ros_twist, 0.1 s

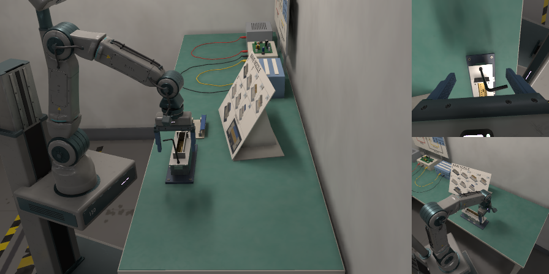R 440 89 138, 0 0 -100, -92 -38 0, 100. Base. Camera 1124 -1031 909, -40 78 -49, 90 43 -5

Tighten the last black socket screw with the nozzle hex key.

twist: {linear: {x: 0.018, y: 0.021, z: 0.000}, angular: {x: -0.03, y: -0.03, z: 2.21}}
gripper: {position: 0.100}
cmd_vel: {linear: {x: 0.000, y: 0.000}, angular: {z: 0.00}}
